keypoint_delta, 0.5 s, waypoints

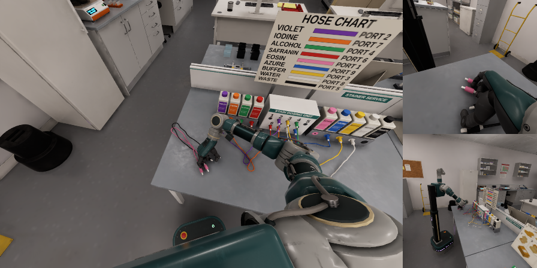R 40 681 275, 22 89 -40, -89 2 -46, 40, tips 15 9 116, 15 84 117, 6 44 74, -10 40 66, -21 39 59. Base. Head -15 56. Camera 1514, 0 83 56, 100 0 0

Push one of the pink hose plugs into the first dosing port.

R482507489505499503497500499t500500500i500501500m499500500r500500500l500500499 B500500500
